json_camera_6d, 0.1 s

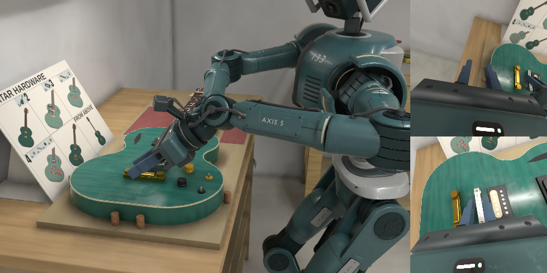R -138 58 1179, -72 57 39, 19 -38 91, 20. L -135 62 918, -79 51 34, 15 -39 91, 31. Base. Camera 616, 1 -92 -39
{"right": {"position": [-0.138, 0.058, 1.179], "rotation": [-0.669, -0.725, -0.162, 0.192, -0.379, 0.905], "gripper": 0.020}, "left": {"position": [-0.135, 0.062, 0.918], "rotation": [-0.596, -0.768, -0.233, 0.146, -0.389, 0.909], "gripper": 0.031}, "base": [0.000, 0.000, 0.000]}

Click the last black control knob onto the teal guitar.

{"right": {"position": [-0.138, 0.055, 1.177], "rotation": [-0.669, -0.725, -0.163, 0.191, -0.379, 0.905], "gripper": 0.027}, "left": {"position": [-0.135, 0.062, 0.918], "rotation": [-0.596, -0.769, -0.233, 0.146, -0.389, 0.909], "gripper": 0.031}, "base": [0.000, 0.000, 0.000]}
